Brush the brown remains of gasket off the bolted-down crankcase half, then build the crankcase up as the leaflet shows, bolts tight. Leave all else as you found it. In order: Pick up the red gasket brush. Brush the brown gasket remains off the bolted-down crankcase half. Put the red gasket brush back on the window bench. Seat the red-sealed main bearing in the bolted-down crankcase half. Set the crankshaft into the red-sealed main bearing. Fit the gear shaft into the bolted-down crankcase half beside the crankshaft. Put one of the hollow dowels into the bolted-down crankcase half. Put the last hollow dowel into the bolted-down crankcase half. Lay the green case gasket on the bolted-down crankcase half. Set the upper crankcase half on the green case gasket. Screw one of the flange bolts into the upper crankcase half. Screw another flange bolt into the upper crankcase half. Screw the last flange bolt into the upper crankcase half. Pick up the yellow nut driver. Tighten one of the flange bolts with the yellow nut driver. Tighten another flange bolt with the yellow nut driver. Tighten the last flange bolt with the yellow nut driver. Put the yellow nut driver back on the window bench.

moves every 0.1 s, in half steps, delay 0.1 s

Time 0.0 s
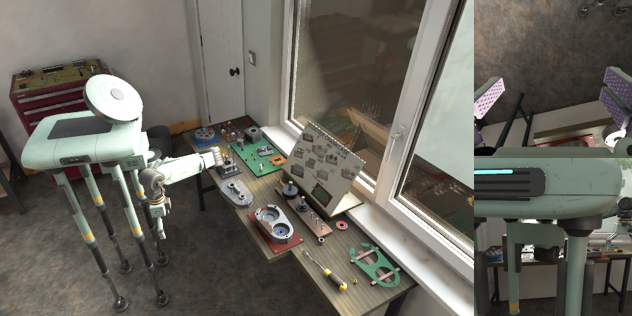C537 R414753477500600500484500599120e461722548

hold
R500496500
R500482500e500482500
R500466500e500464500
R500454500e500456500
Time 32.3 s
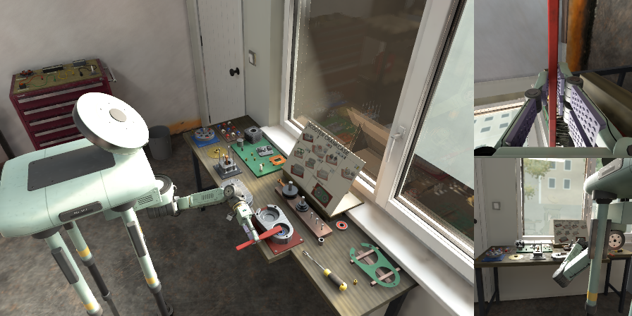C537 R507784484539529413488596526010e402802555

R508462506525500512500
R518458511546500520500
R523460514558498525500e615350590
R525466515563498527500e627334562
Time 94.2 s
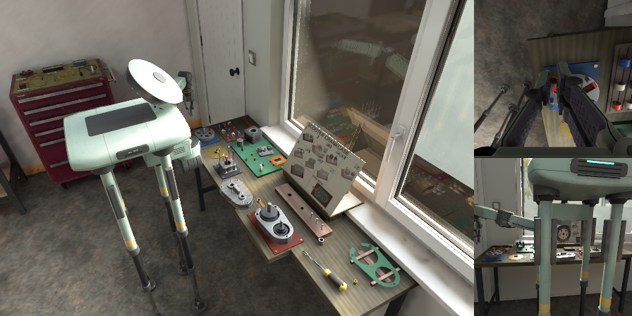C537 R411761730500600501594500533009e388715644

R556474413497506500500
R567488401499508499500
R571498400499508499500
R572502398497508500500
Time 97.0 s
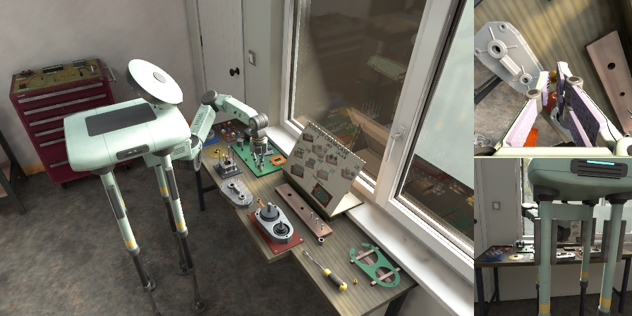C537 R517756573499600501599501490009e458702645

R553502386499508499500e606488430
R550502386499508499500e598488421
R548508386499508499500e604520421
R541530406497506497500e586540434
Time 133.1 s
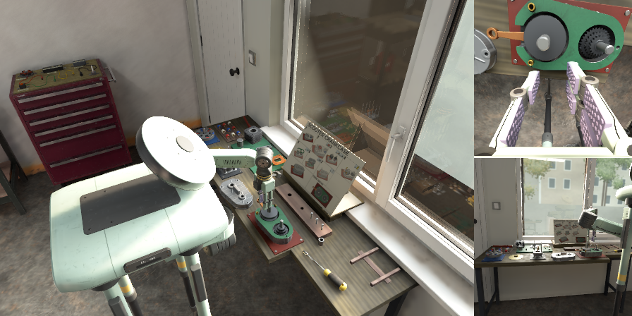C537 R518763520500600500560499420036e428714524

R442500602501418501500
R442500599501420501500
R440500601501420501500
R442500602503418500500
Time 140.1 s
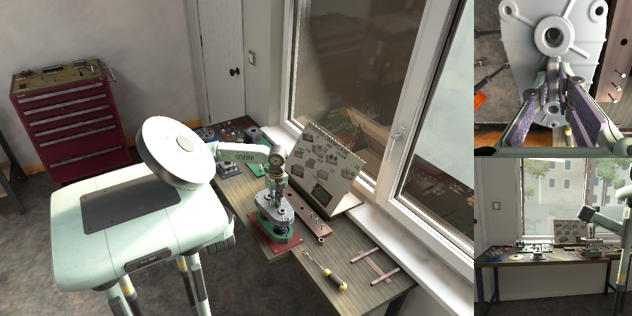C537 R531758513500600500590500544014e443705528

R499512501
R499518501
R500520500499500499500
R500516500
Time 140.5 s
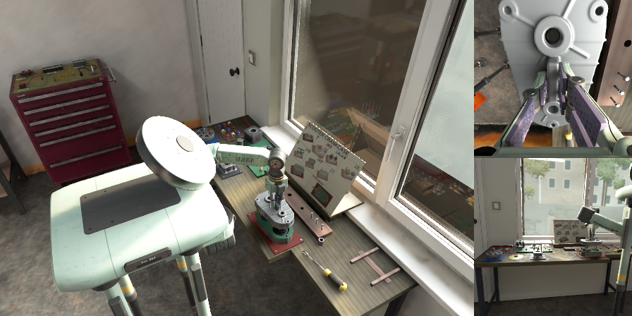C537 R531763514500600500590500544014e442706528

R500512500
R499512499
R499510499
R497508500
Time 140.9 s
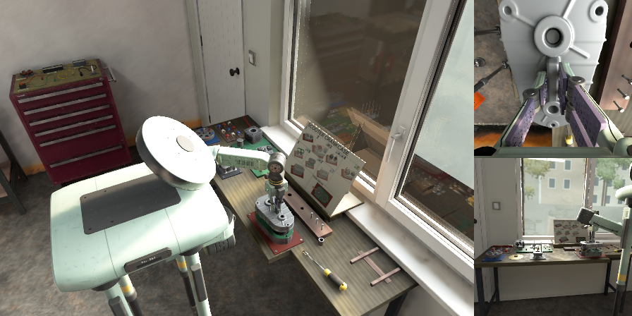C537 R531768514500600500590500544014e442709529

R500506500
R500500500
hold
hold
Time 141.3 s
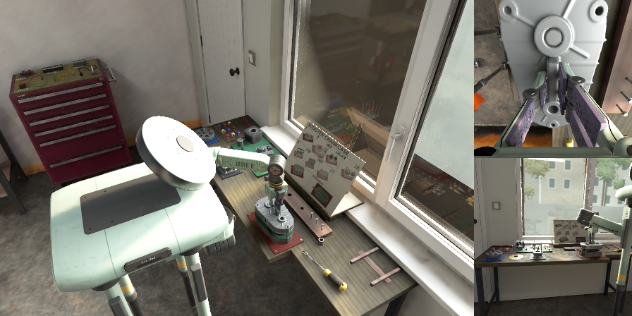C537 R531770514500600500590500544014e442710530

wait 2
R499500499
R499508499
R500510500
R500508500
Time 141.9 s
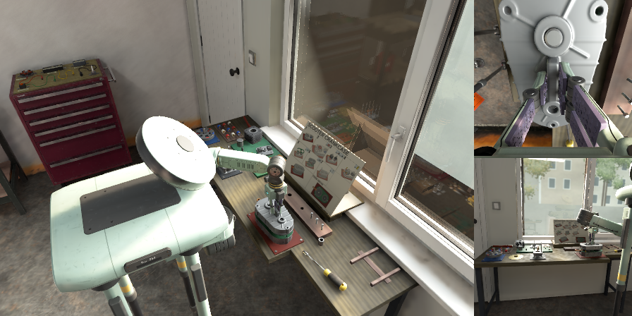C537 R531772514500600500590500544014e442711530

R499506499
R499506499
R501504499
R500504500
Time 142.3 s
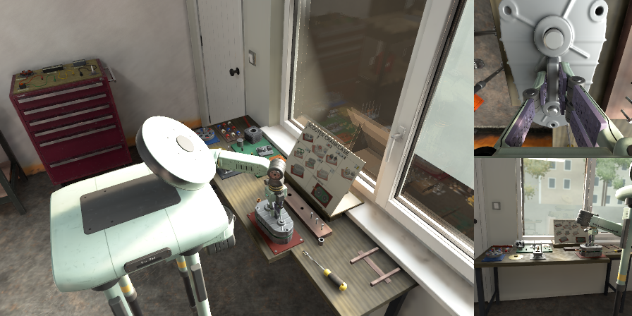C537 R531776514500600500590500544014e442712530

R499506499
R499506499
R499510499
R499514499
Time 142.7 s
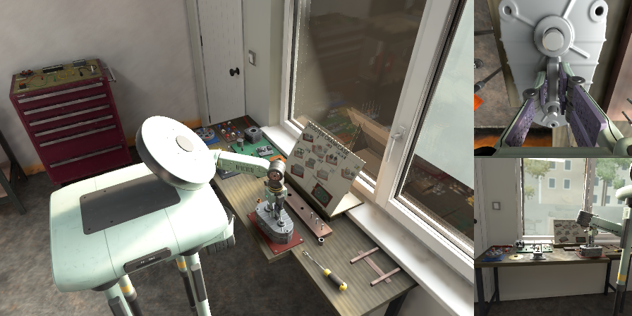C537 R531777514500600500590500544014e442713531

R499516499
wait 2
R499504499
R499502499499500501514
R499500499
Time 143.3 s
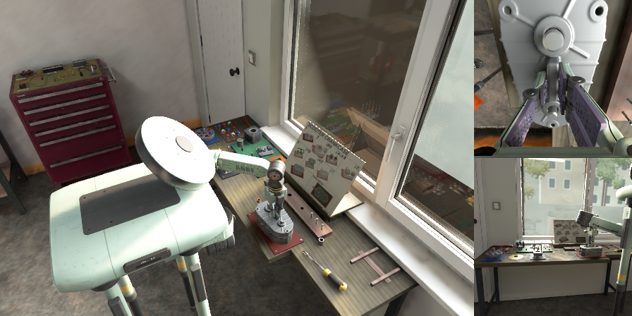C537 R531777514501600500590500544014e442713530

hold
hold
R500500500
hold
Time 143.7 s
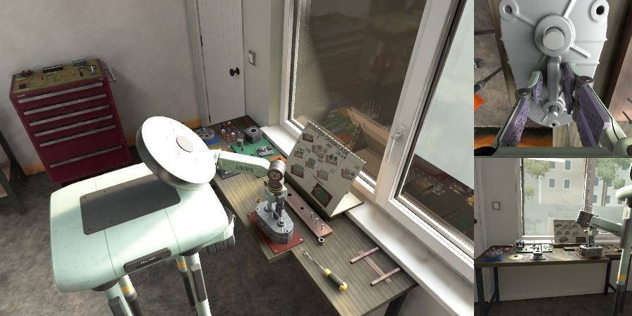C537 R531777514500600499590500544028e442713531

R500496500
R500484500
R503468500
R517452504500494500500
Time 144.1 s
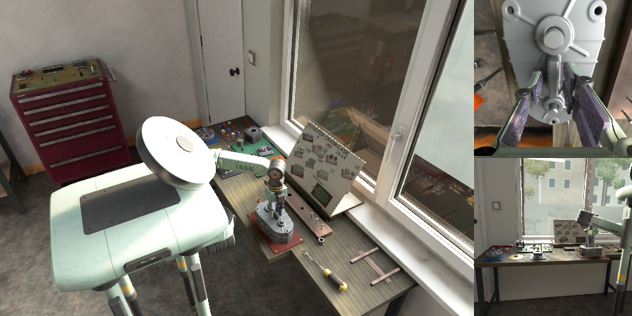C537 R531775514500600499590500544028e442712530

R539444507500488500500
R573460515501476501500
R601486519500466500500e600480514
R617498521500462500500e611488512
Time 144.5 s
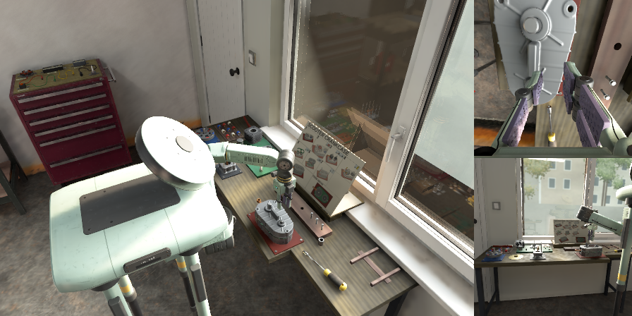C537 R543765516499600500583501556028e451705531

R617502521501460499500e613492505
R608512520501464499500
R595528518501468499500
R566548513501476499500
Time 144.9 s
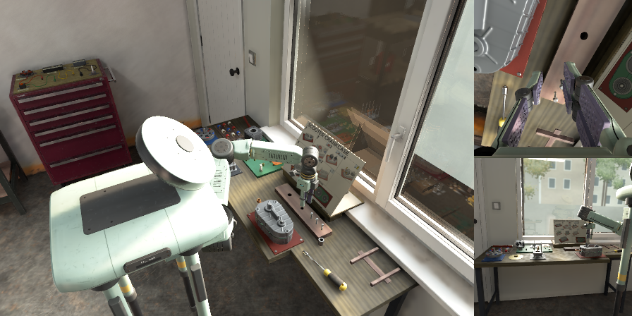C537 R568767520499600499564501577028e476704532

R542558508501484499500
R521554505
R508542503
R500524500
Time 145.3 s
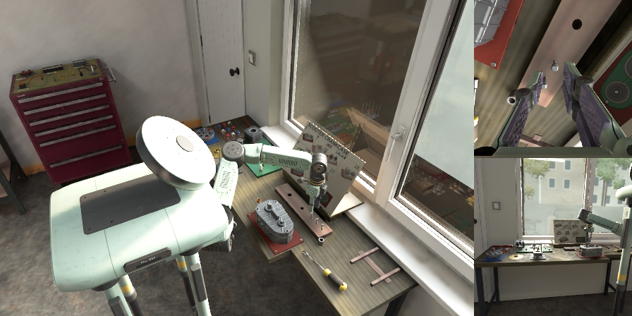C537 R576778522499600499556501583028e487708533

R500508500501500499500
R500500500
hold
R500502500500500500492
R499510501
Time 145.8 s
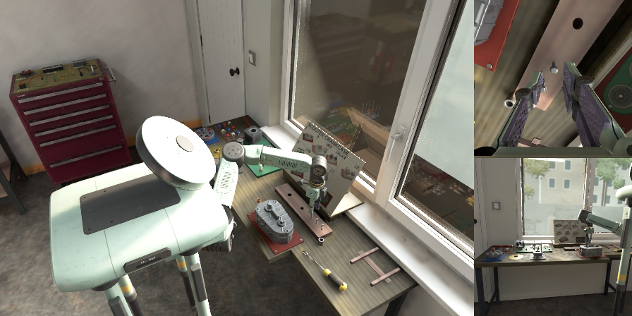C537 R576780522500600500556500583028e487710533

R499518501
R497518500
R499518499
R500516500
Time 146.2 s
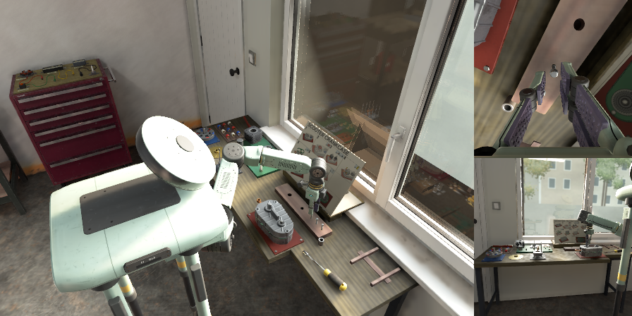C537 R575783522500600500556500583020e487711533

R501514501
R500510500
hold
R500500500
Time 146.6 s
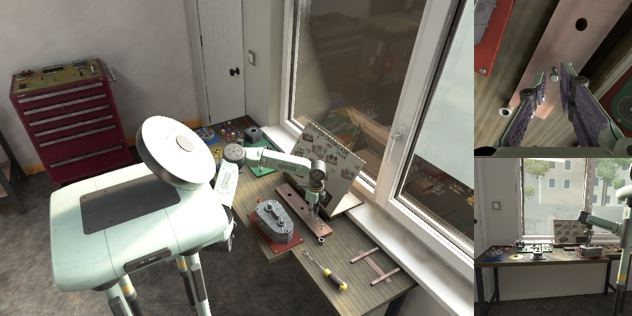C537 R576786522500600500556500583020e487712534

R500498500500498500480
hold
R500500500
hold
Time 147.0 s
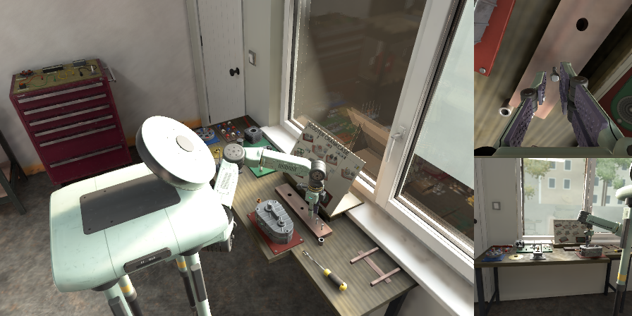C537 R575786522500600500556500583016e487712534

hold
hold
hold
hold
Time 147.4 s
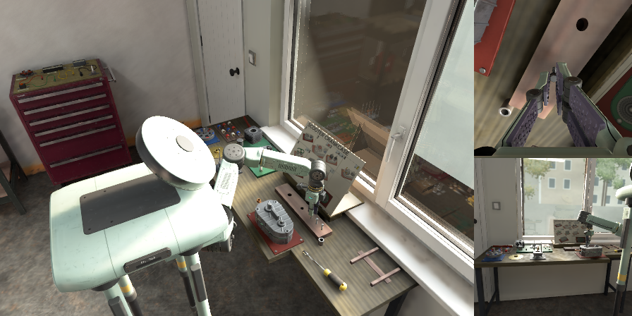C537 R575786522500600500556500583007e487712534

hold
hold
R500486500
R500470500
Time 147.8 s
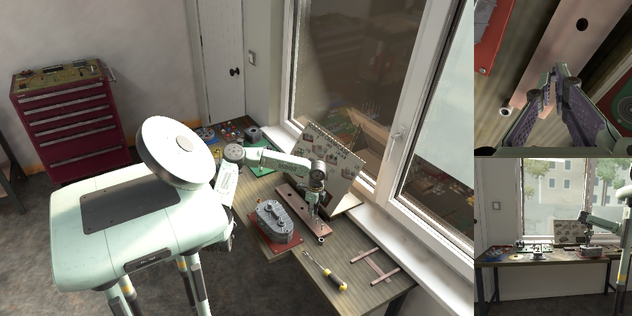C537 R575786522500600500556500583006e487712534

R500448500
R499434501
R494428503500502500500e488474492
R486428505e480476493
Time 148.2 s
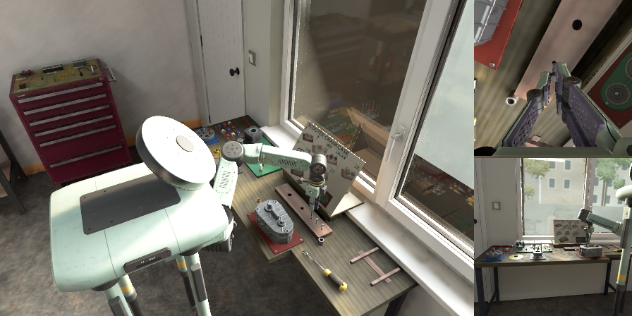C537 R575775522500600500556500583006e486707532

R467436511500504500500
R445446517500506500500
R421466526499508501500e423514511
R404484534499510501500e410532514
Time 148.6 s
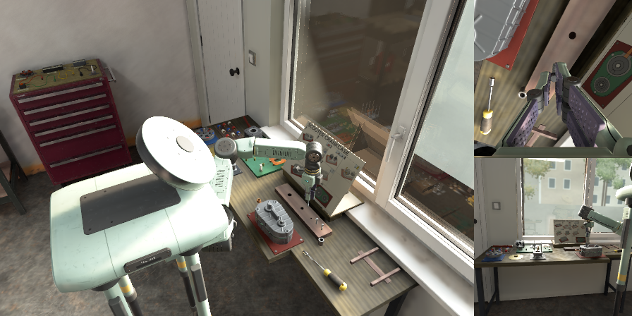C537 R568761525501600501558499581006e478702531

R396496538499512501500e398522504
R394498535500512500500e397514494
R404500531500510503500
R420504528500508503500
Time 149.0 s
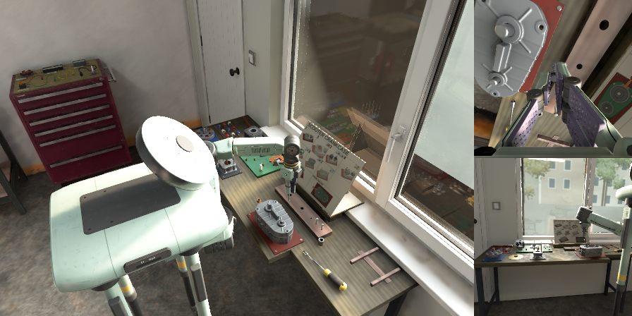C537 R546759532501600500565499576006e455707532

R448514518
R477520507500502500500
R494516503
R499506501
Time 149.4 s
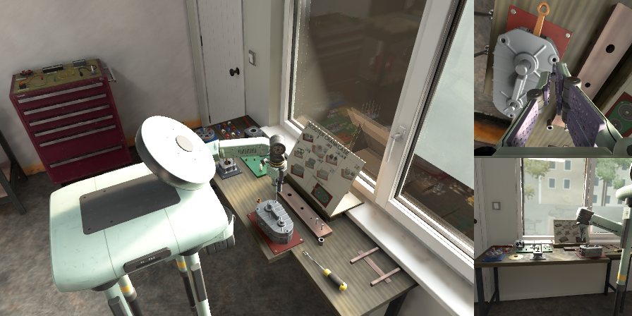C537 R534761536500600500568500574006e444709530

hold
hold
R501508501
R501514501
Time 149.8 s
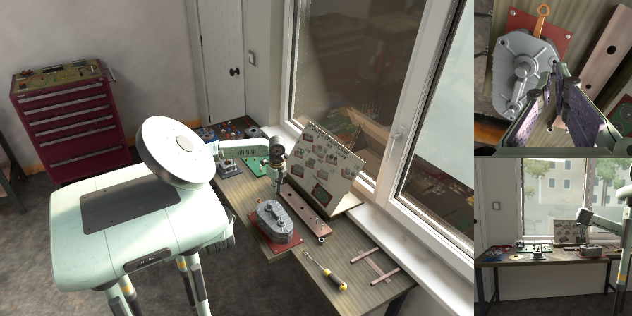C537 R534762536500600500568500573006e444710530

R500516500
R500516500
R500514500
R500512500
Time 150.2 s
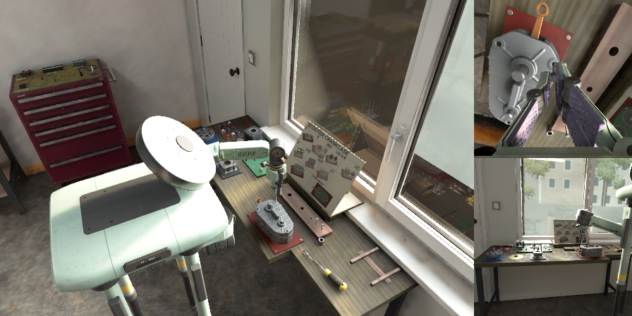C537 R534766536500600500568500574006e444711531

R500508500
hold
hold
R500510500
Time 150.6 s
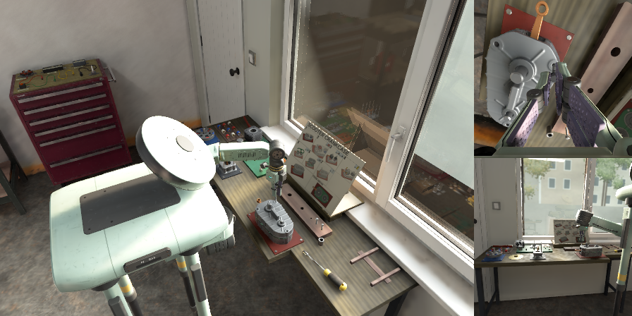C537 R534767536500600500568500573006e443712531

R500522500
R501528499
R501530499
R500528500
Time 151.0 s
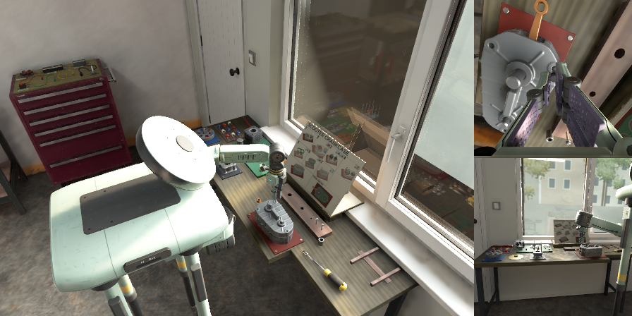C537 R534772536500600500568500573006e443714531

R500526500
R500520500
R500514500500508500500
R500506500500546500500e501520504
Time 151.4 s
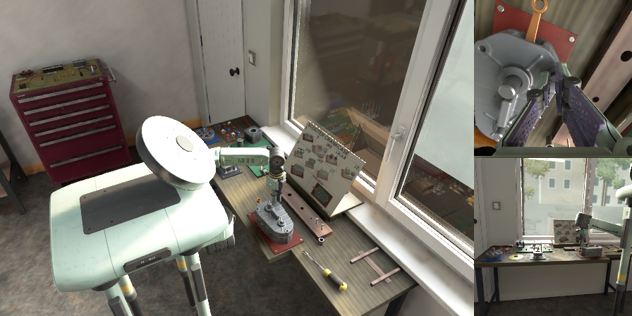C537 R534777537500600500568500573006e443716532

R501502499500588500500
R500502500500608500500
R500502500500608500500
R501502499500610500500
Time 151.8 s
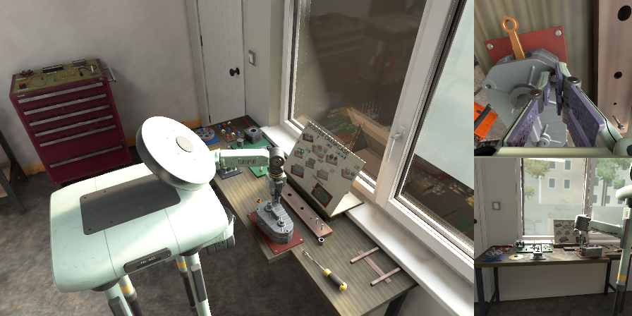C537 R534777537500600500598500517006e443721533

R501502499500610500500
R501502499500610500500
R501502499500612500500e503530506
R501502499500610500500
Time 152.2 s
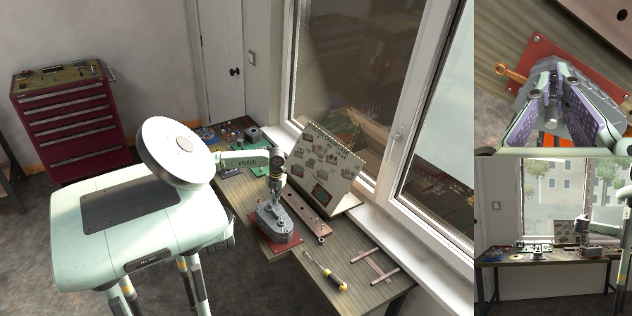C537 R534777537500600500580500440006e444725534

R501502499500612500500
R501502499500612500500
R501502499500612500500
R503502497500610500500e500498500
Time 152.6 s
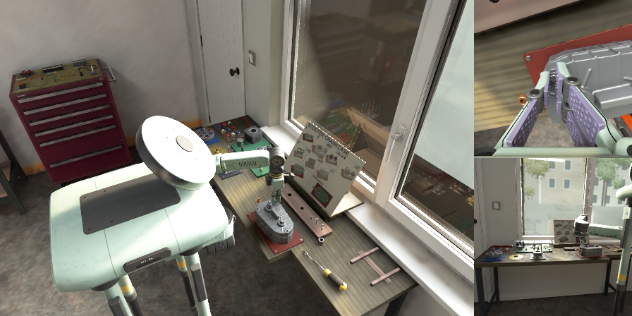C537 R534777537500600500509500400006e445729535

R503502497500610500500e499486499
R503502497500610500500
R503502497500610500500
R503502497500610500500
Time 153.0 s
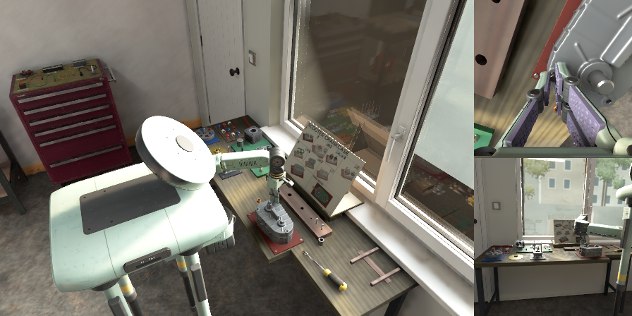C537 R534777537500600500433500426006e445729535

R502502496500610500500e500504500
R502502496500612500500e497480497
R502502496500612500500
R502502496500610500500
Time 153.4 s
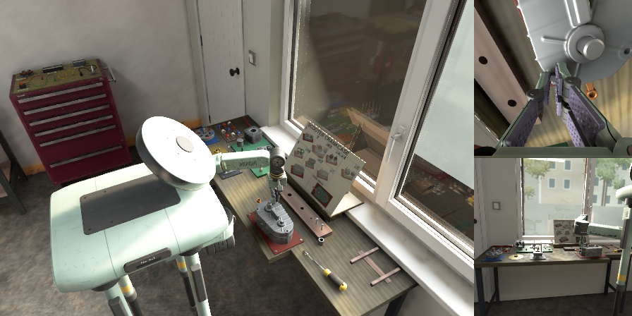C537 R534777537500600500400500500006e445729535

R500502497500610500500
R500502497500610500500
R500502497500610500500
R500502497500610500500
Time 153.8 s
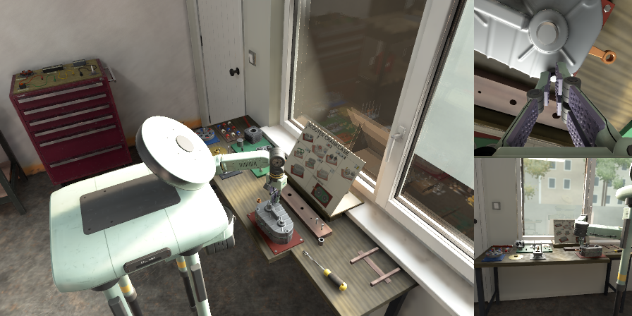C537 R534777537500600500432500573006e445731535

R500502497500604500500
R500502497500566500500
R500502497500524500500
hold
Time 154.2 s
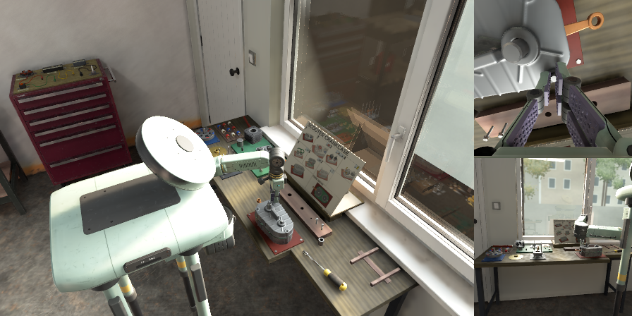C537 R534778536500600500485500599006e445733535

hold
R501502499500452500510
R501502499500402500500
R503502500500382500500
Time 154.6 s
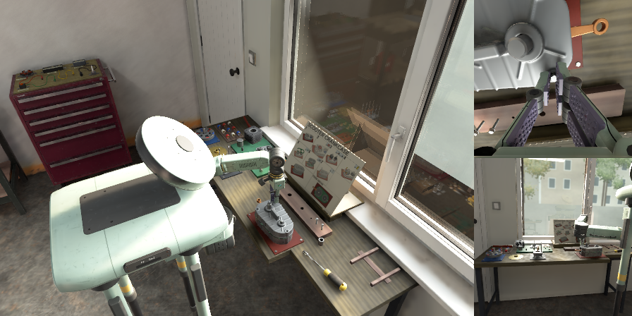C537 R534777536500600500462500592009e445733535

R501504504500380500500
R497504506500380500500
R496504504500380500500
R497504503500378500500
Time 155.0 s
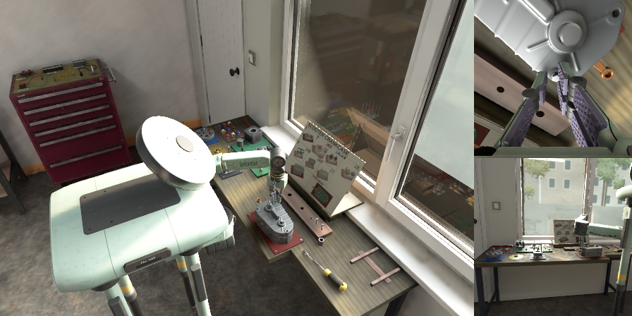C537 R535777536500600500404500529015e445729535

R496504501500378500500
R496502501500382500500
R497502500499380501500
R497502500499380499500
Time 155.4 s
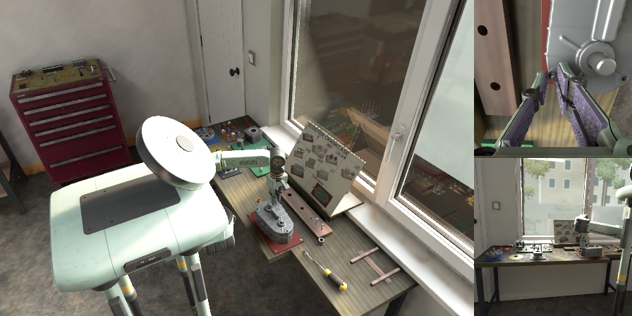C537 R535777537500600500418500443015e445724534

R496502498500378500500e493484495
R497502497500382500500
R497502497500382500500
R497502497500378500500
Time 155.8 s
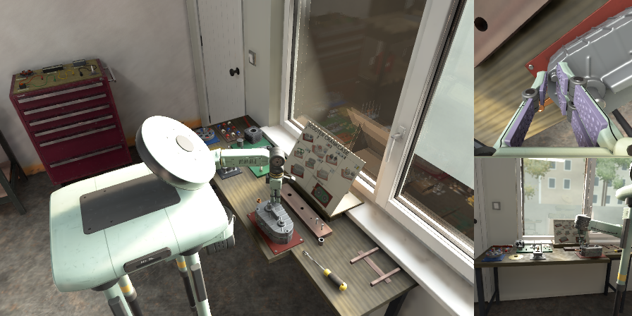C537 R534777537500600500493500400015e444720533

R499502496499380501500
R500502497499382501500
R500502497500380500500
R500502497500382500500
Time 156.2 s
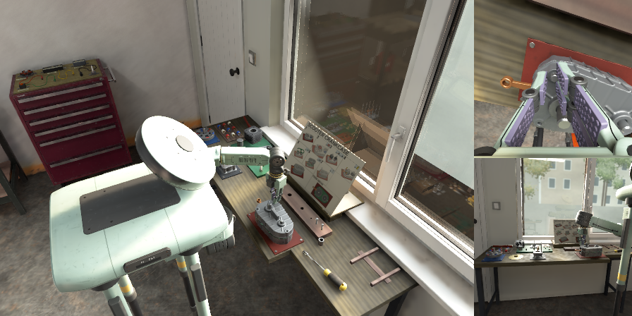C537 R534777537500600500574500433015e444713531

R500502497500382500500
R500502497500378500500e500500500
R500502497500378500484
R503502497499382499500e500500500
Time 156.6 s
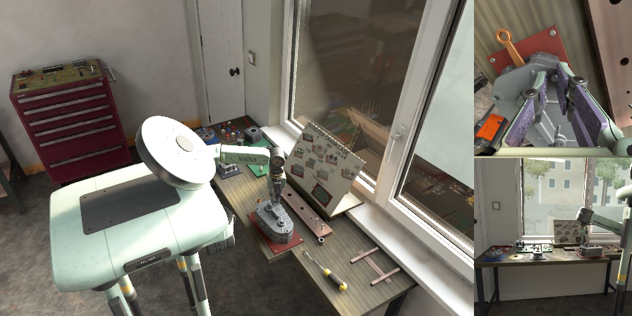C537 R533777537500600500598500517015e444709530

R501502499500400500500e498514504
R499504499500484500500
R500504500500572500500
R500504500499612501500
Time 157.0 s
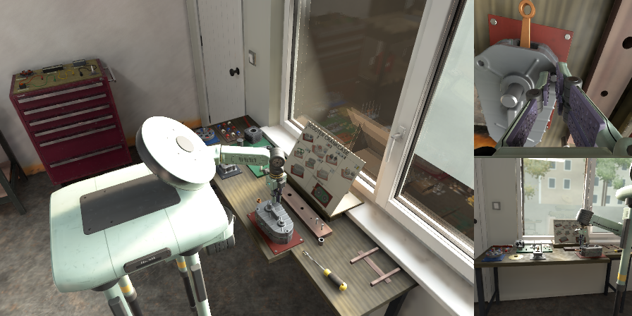C537 R534777537500600501585500552007e444710530

R500504500499618501500
R500504500499622501500
R501504501500620500500e500522506
R501504501499622499500
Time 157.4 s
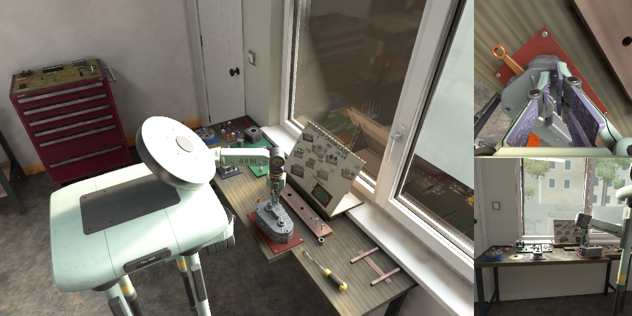C537 R534777537500600501594500467007e444716532

R501504501499620501500
R501504501500620500500
R503504500500620500500
R503504500500624500500
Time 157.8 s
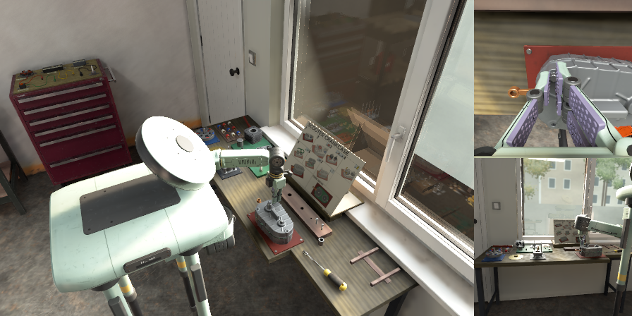C537 R534777537500600500533500406006e444721533

R503504500499620501500
R503504500499622501500
R504504499499622499500
R503504497499622499500
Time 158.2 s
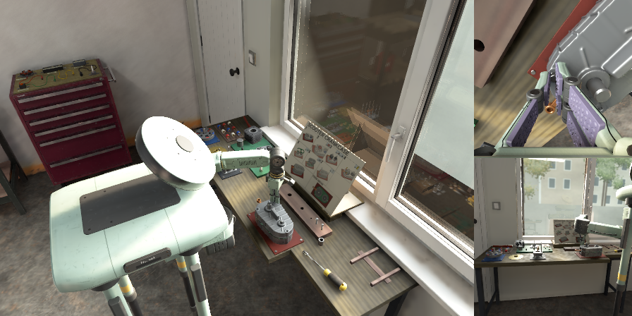C537 R534777537500600500447500415006e444725534

R503504497500622500500
R503504497500620500500
R503504497499622501500
R502504496499620501500e501508501
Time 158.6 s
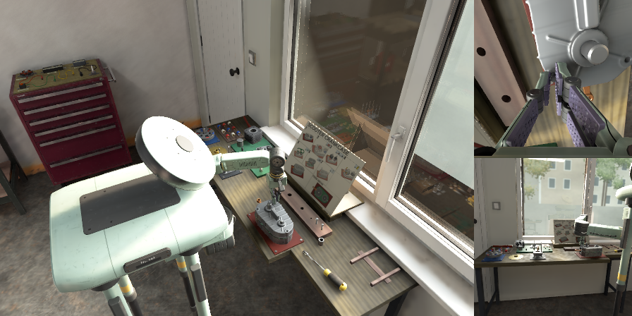C537 R534778537500600500401500489006e445729535

R500504497499620499500
R500504497499620499500e494488497
R500504497500620500500e497480497
R500504497500622500500
